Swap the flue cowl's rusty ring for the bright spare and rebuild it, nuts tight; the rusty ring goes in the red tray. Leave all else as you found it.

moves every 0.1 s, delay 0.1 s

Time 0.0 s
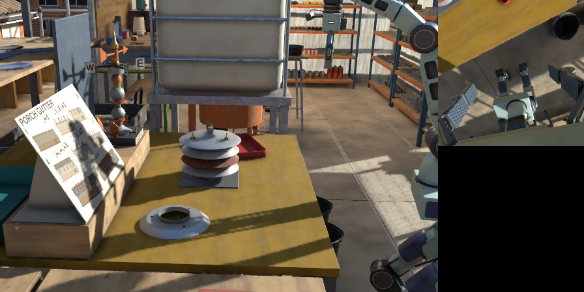C518 R604577704500600501522499598138e675548671

hold
R500498500
R500494500e500494500
R500489500e501487500
R500484500e501482500
R500478500e499480500
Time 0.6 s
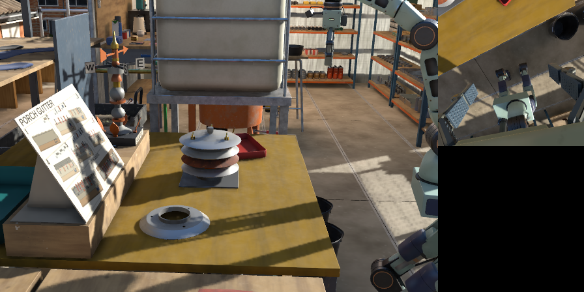C518 R604573704500600501522499598138e675546671

R500474500e497480501
R500475500e497480501
R500478500e499480500
R500480500e500479500
R500480500e500479500
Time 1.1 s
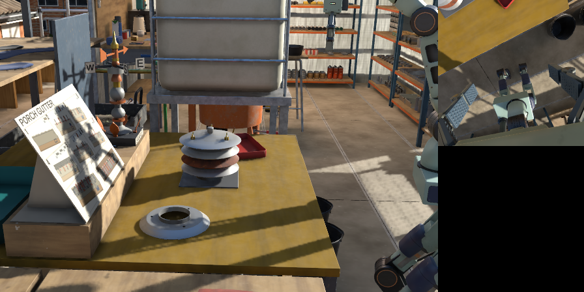C518 R604560704500600501522500598138e674535671

R500479500e500479500
R500479500e500479500
R500480500e501479500
R500480500e501479500
R500480500e500479500
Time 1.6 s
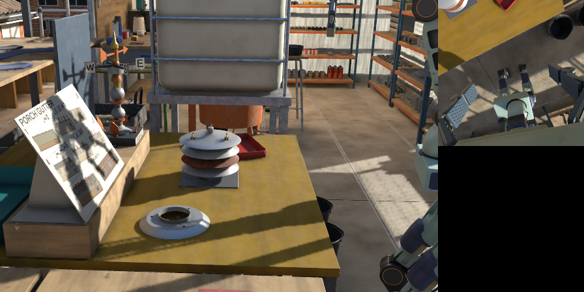C518 R604549704500600501522499598138e674523671

R500480500e500479500
R499480500e500479500
R500479500e500479500
R500479500e500479500
R500479500e500479500
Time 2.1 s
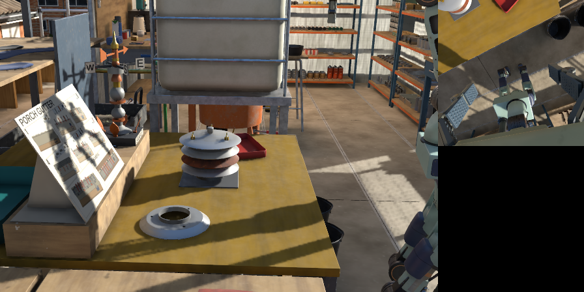C518 R604537704500600501522499598138e674512671

R500481500e501479499
R500485500e504478498
R500491500e504484499
hold
hold
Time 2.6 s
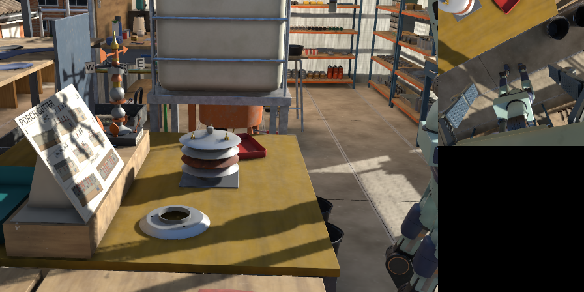C518 R604530704500600501522499598138e675501671

hold
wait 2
B501500501
B509502505
B522505513
B536508522
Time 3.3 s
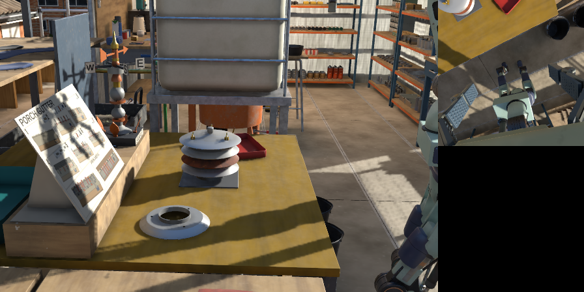C518 R603530703500600501521500598138e673501671

R496501499 B547511529
B555513533
B558513534
B556513533
B550512531
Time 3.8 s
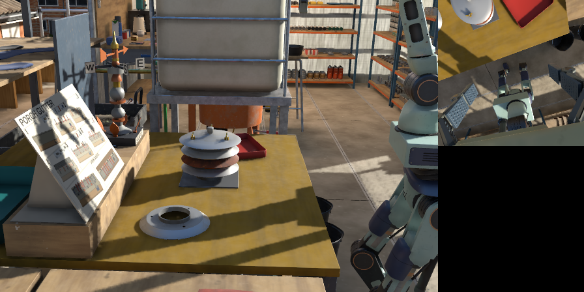C518 R573530691500600501511499599138e647501666

B541509525
B528506517
B513503508
hold
hold
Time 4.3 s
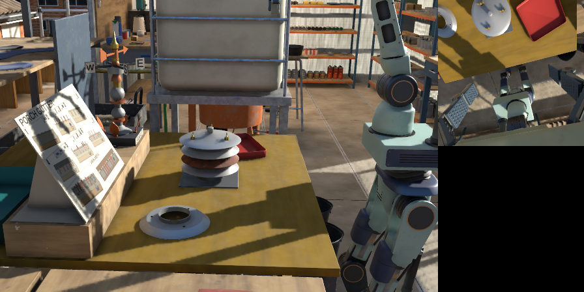C518 R551530679500600501503499600138e627501661

hold
hold
hold
hold
R493503498500500500495
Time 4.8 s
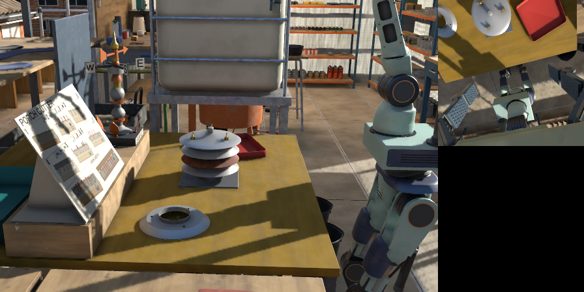C518 R552530680500600501503499600138e627501661

R485509496500500500483
R474520493
R468530491500500500478
R466538490
R467541491500500500478
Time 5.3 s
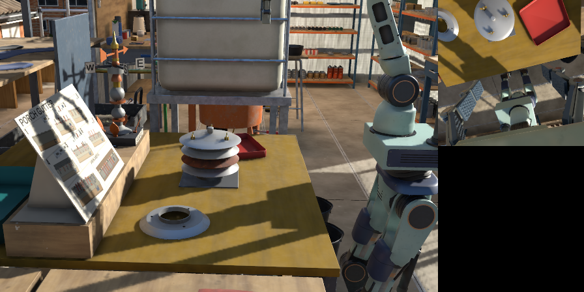C518 R542538677500600501503499600116e621504660

R468542492
R469543492500500501479
R470544491
R471544491500500501479
R472544492
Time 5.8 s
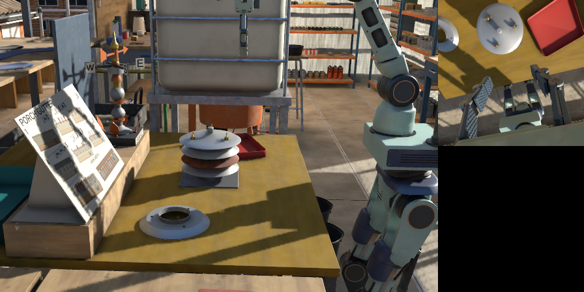C518 R525561672500600501503499600080e610509659

R471544493500500501479
R471544493
R471544492499500501487
R471544491
R470544492
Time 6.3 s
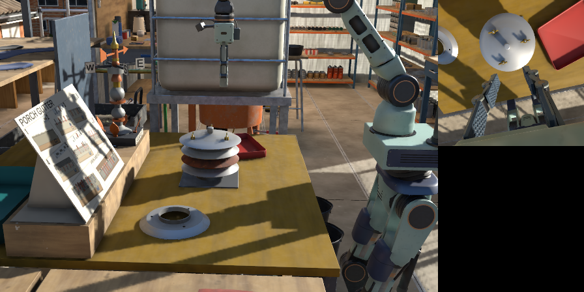C518 R509585667500600500503500600049e596518657

R469543492
R468542492
R468540492
R469537491
R476527493
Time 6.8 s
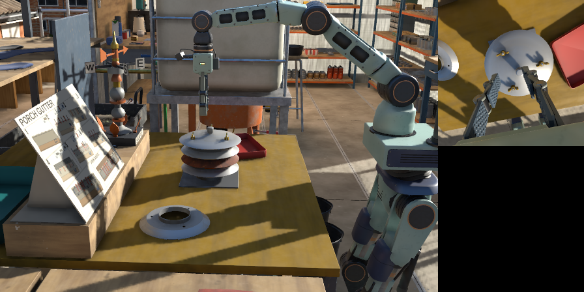C518 R492608663500600500503500600048e580535656

R484517496
R493506498500501501500
R498501499
hold
hold
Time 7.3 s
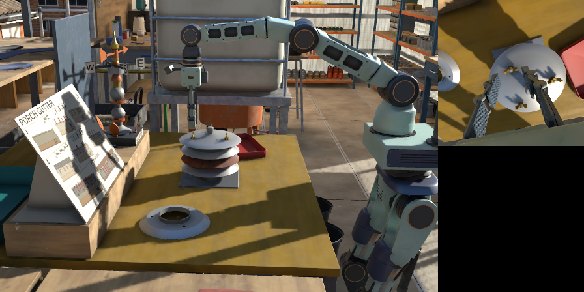C518 R485617660500600500503500600048e573546656

R500507500500499500496
R500515499
R500519498
R500516499
R500511500
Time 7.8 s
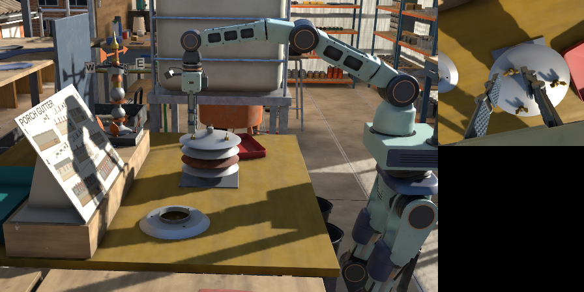C518 R485622660500600500503500600044e573547656

R500506500
hold
hold
R500500500501500500478
hold
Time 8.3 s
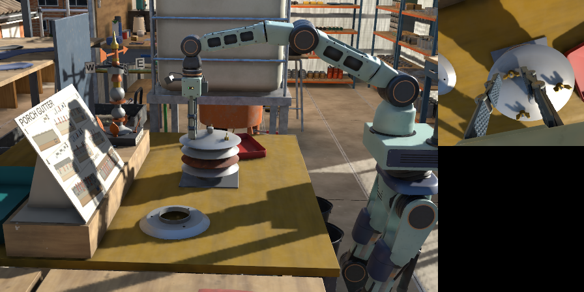C518 R485625660500600500502500600044e572547656

R500500500
hold
hold
hold
R500499500499497500500
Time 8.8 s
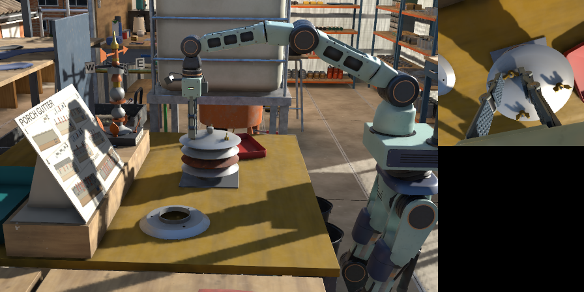C518 R485625660500600501502499600033e572547655

R500499500499481500500
R500499500499463500500
R500499500499454500500
R500499500499457500510
R500499500499473500508
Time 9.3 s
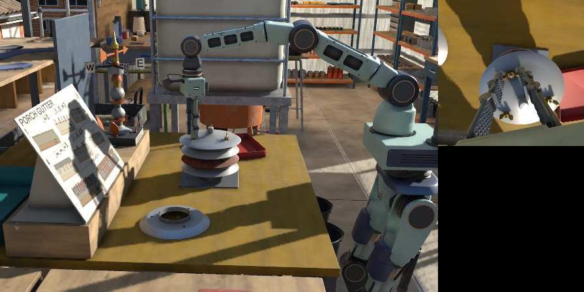C518 R485625660500600501459499591033e572547657

R500499500500490500500
hold
R499501499
R495501495499501503500
R490502491500500505500
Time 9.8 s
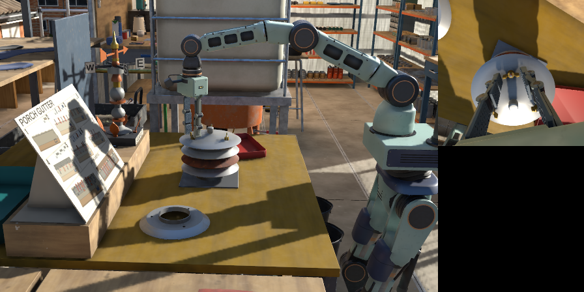C518 R485625660500600501438499578041e572547658

R489500491500500504500
R491501493
R495501497
hold
hold
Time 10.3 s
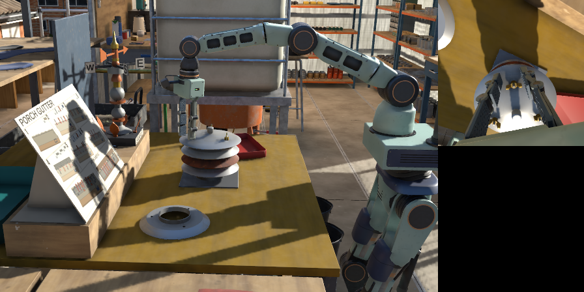C518 R480626656495600501438496578041e572548656

R500500500500500500460
hold
hold
hold
hold
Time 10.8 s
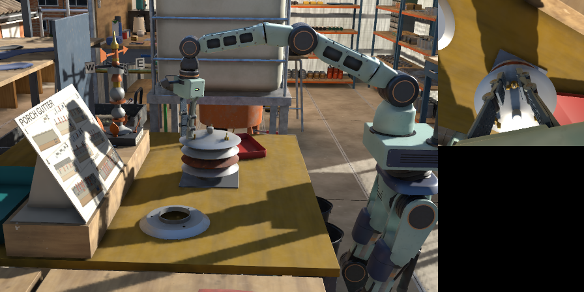C518 R480625656495600501438496578017e572548656

hold
hold
hold
R509499494
R519499490500501500500
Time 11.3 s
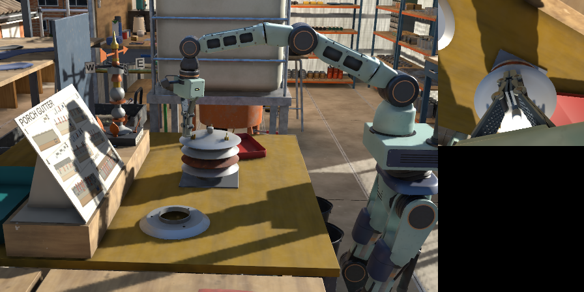C518 R481626656495600501438496578000e572548656

R524498496
R523499507e518472498
R518500518e513481503
R510500524500501500500
R498500526
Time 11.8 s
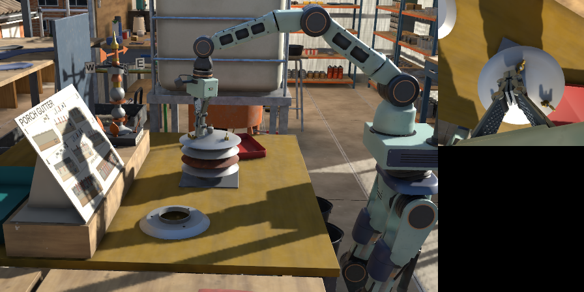C518 R491625658494600500439496579000e580534655

R487500523500501499500
R478500516
R474500504500501500500
R475500492
R480500483500501501500
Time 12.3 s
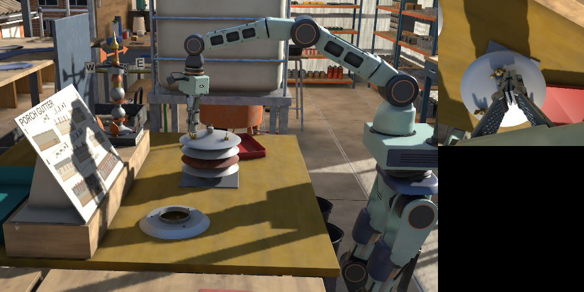C518 R483625666495600500440497580000e574543660

R490501476
R500501474500501500500
R511500477500501500500
R519500481
R525498493500501500500
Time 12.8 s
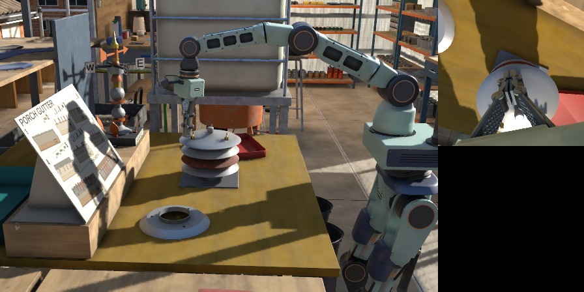C518 R482625655495600501441496581000e572548655

R526499506500501500500
R521500516500501500500
R514499523
R501499525
R490500525500501499500
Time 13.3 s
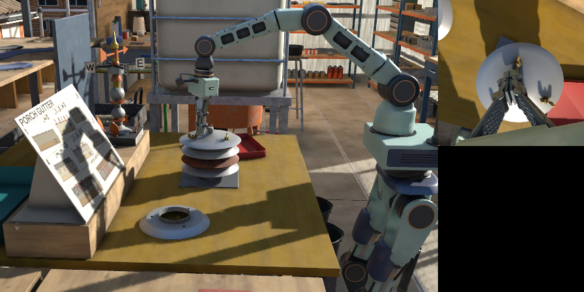C518 R492625660494600501442496582000e581533656

R480501519
R475500509500501500500
R475500495
R478500486500501501500
R486501478
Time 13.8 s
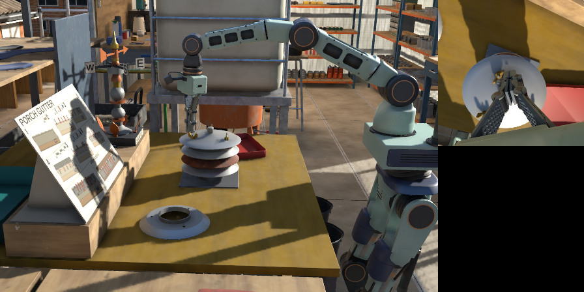C518 R481625665495600501444496583000e573545660

R497501475500501500500
R508499475
R516500479499501501500
R523500489
R526499502500501500500
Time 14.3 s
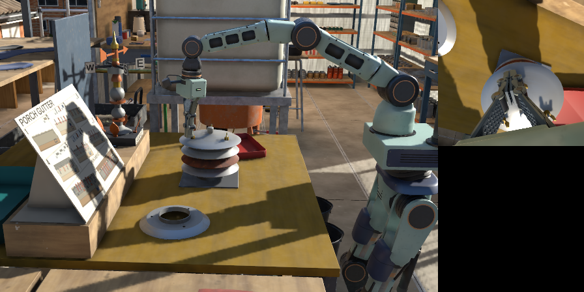C518 R483625653494600500445496584000e574545654

R523499513
R517499520500501499500
R504499525
R493500526500501500500
R483500521
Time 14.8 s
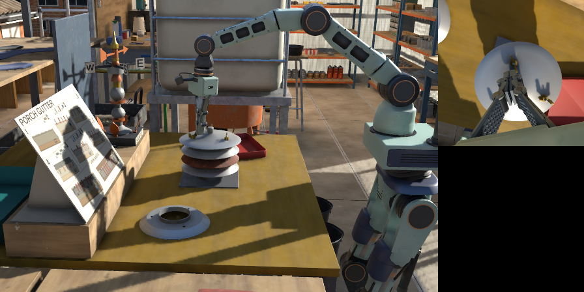C518 R491625662494600500446497584000e581534657

R477500513501501500500
R475501499500501500500
R477501489500501500500
R483500481
R493501476500501500500
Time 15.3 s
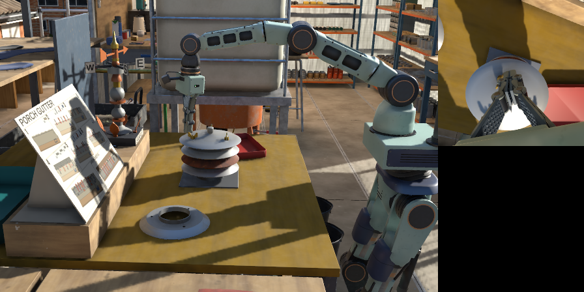C518 R480625664495600501448497585000e572548660

R504500474
R514500477500501501500
R522499486
R526498498500501500500
R524499510
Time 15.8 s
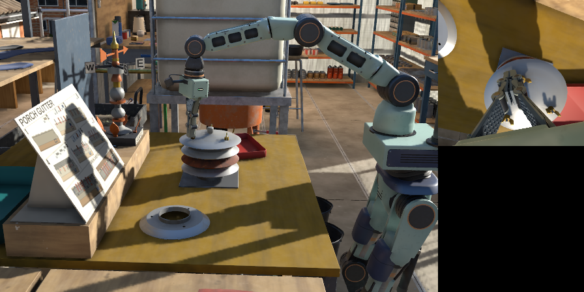C518 R485625654494600501449496586000e575542654

R519500518500501499500
R508499524500501500500
R497500526500501500500
R486500522
R478500517500501500500
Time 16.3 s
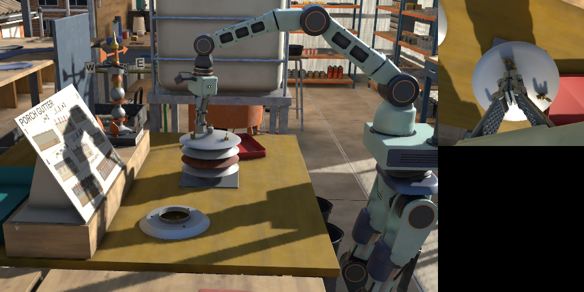C518 R490624664494600501450496587000e580534657

R475501503500501500500
R475500493500501500500
R481500483
R490501476500501500500
R502500474
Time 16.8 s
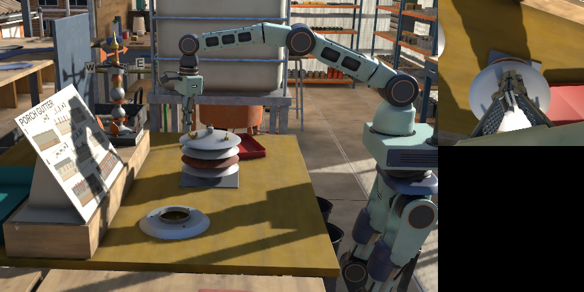C518 R479624662495600501452497587000e571549659

R510500477500501501500
R514500484
R512498493
R506493499
R501487501500500500526
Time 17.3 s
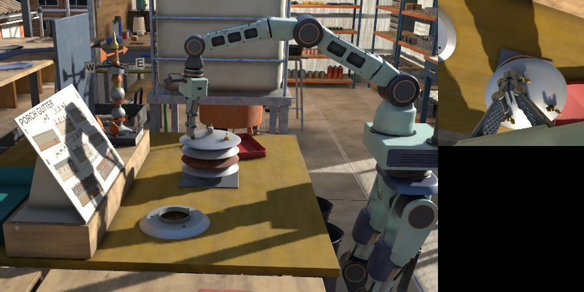C518 R484624654494600501453496588000e575543654

R501489507500500499500
R503495514500500497540
R503499515500500495533
R502500512500500496500
hold
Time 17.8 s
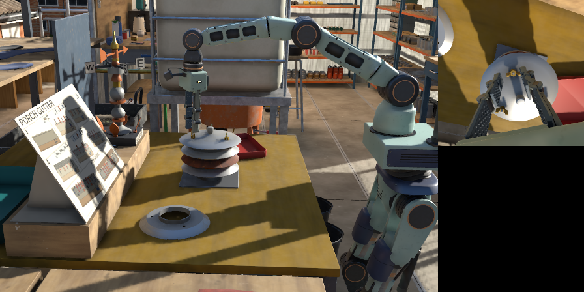C518 R485620659499600501452499588044e574544656

R501500502500500499500
hold
hold
R500504500500504500500
R500508500500508500500
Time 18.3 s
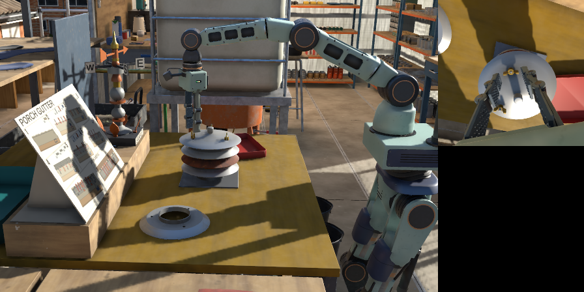C518 R485620660500600501453499588045e573546657

R500510500500509500500
R500509500500508500500
R500505500500505500500
hold
hold
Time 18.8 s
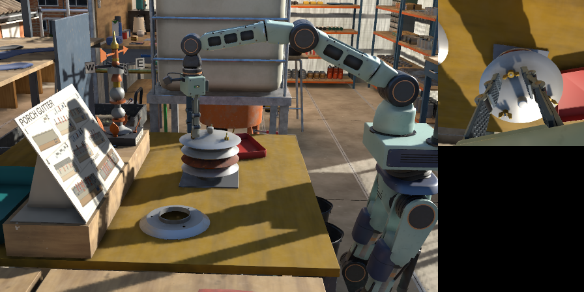C518 R485624660500600501465499594045e573546657

R500500500500500500477
hold
hold
hold
hold
hold
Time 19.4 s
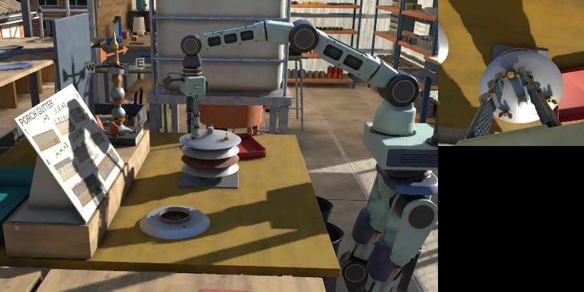C518 R485624660500600501465499594033e573547657

R500499501
R500497500
R500495500
hold
hold
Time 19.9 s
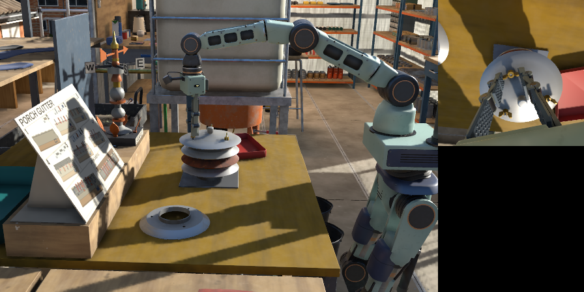C518 R485623660500600501465499594033e573546657

hold
R500492500
R501484500
R507480499
R515480498e515476494
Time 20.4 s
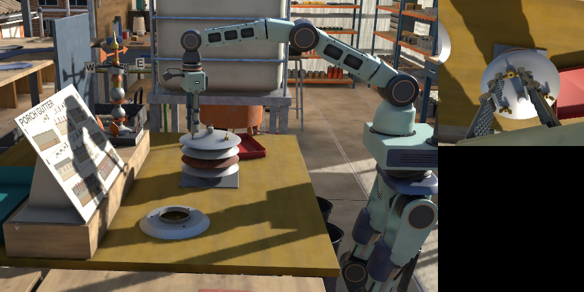C518 R485620660500600501465499594033e573546657

R529481495500502500500
R542485492500503500500
R550491492500504500500
R553497492500505499500
R552504492500505498500
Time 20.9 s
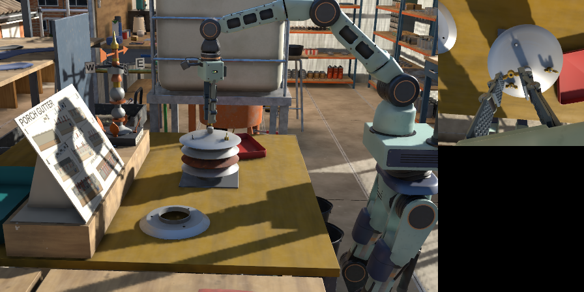C518 R502611658498600500469499595033e589524653

R551510492500505498500
R551515493500506499500
R549520493500506499500
R545525493500506499500
R542530494500506499500
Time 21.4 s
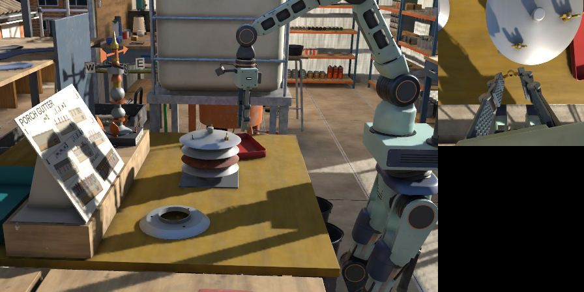C518 R530617654499600500479499598033e609509652

R539534495500506499500
R535538495500506499500
R530542495500505499500
R524544496500504500500
R517546498500504500500
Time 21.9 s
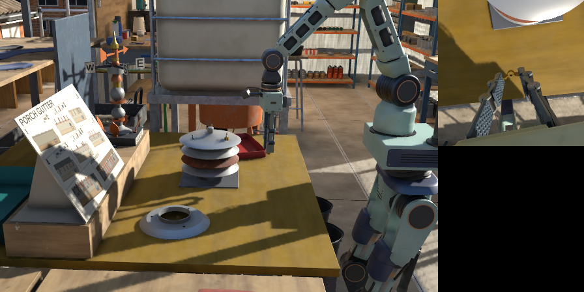C518 R550637651500600500490500599033e614507651

R511544499500503500500
R506535499
R502522500
R501510500
hold
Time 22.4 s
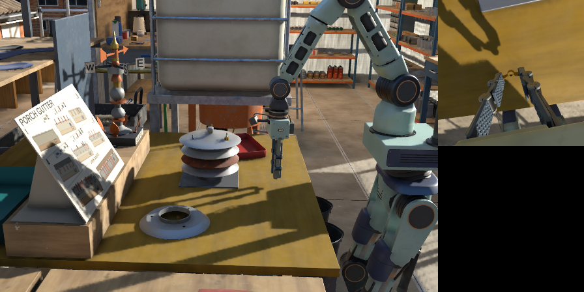C518 R555657650500600501494499600033e603513649

hold
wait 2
R500504500
R500508500
R500510500
R499509500
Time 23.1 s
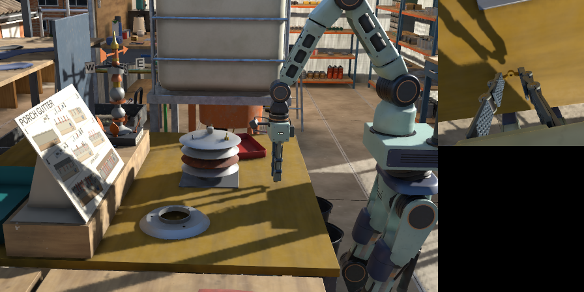C518 R556660650500600501494499600033e601514649

R499507500
R500506500
hold
R500501500500500500513
hold
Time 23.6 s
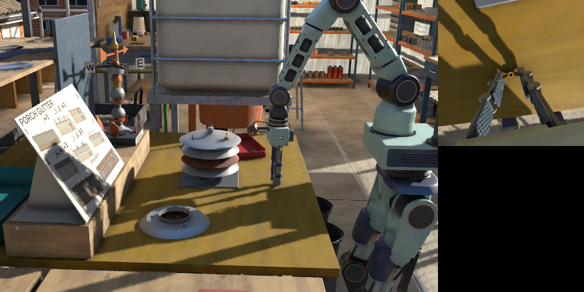C518 R555663650500600501494499600033e599516648

hold
hold
R500499500
R500492500
R500481500
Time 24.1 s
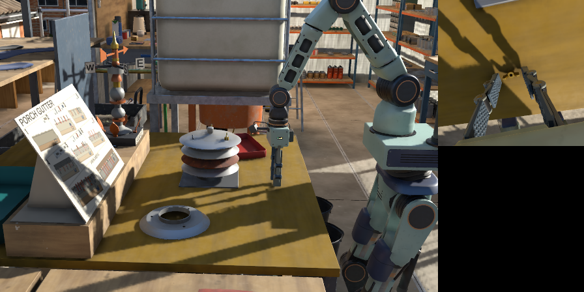C518 R555663650500600501494499600046e599516648

R498465501
R494454504
R488449508500502500500
R481450511
R475453515500502499500
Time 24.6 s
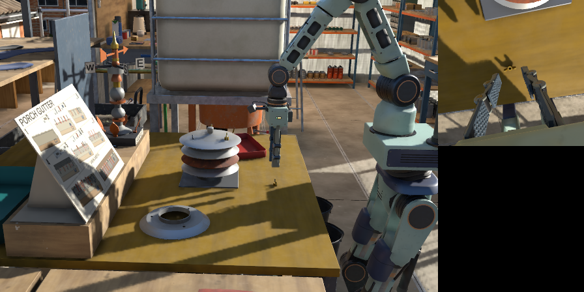C518 R553644652499600500495500600046e612508651

R469457519500502499500
R464464523500502500500e492504502
R460469525500502500500
R457477526500502500500
R454483529500503500500
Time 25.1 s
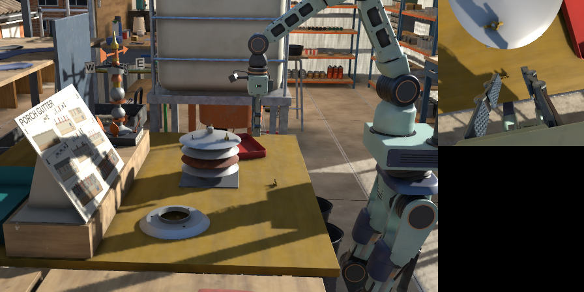C518 R536622662500600500498500600046e612508653

R453489530
R453494530501502500500
R453498529501502501500
R455501528500502501500
R466501522
